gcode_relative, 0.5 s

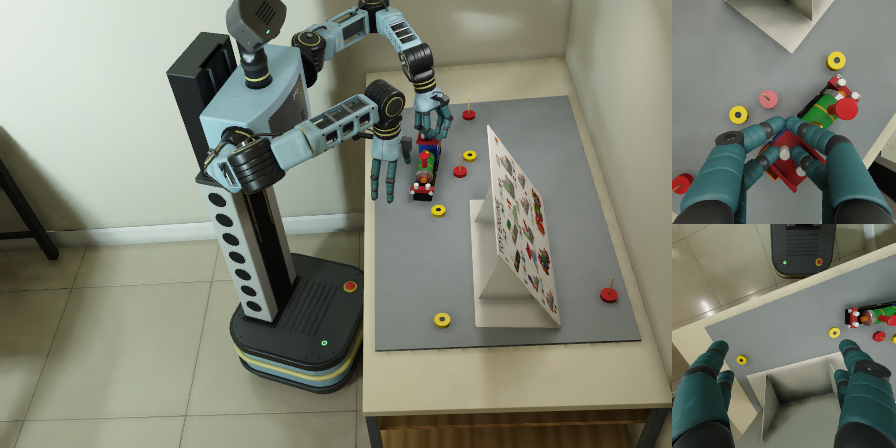R 433 -130 1075, 0 0 -100, 0 100 0, 112, tips 19 -66 131, 19 66 131, -19 66 131, -19 -66 131. L 439 220 917, 27 -20 -94, -59 -81 0, 0, tips 19 8 130, 19 -6 130, -19 -12 131, -19 14 131. Base. Camera 890 -1253 2213, -34 60 -72, 92 36 -13

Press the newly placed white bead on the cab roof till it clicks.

T2 G91 G1 X0.0 Y0.0 Z0.0 A0.0 B0.0 C0.0 S18.2
T2 M100 (thumb) 0.0 6.6 1.2
T2 M100 (index) 0.0 -7.7 1.1
T2 M100 (middle) 0.0 -6.3 0.9
T2 M100 (ring) 0.0 4.3 1.1
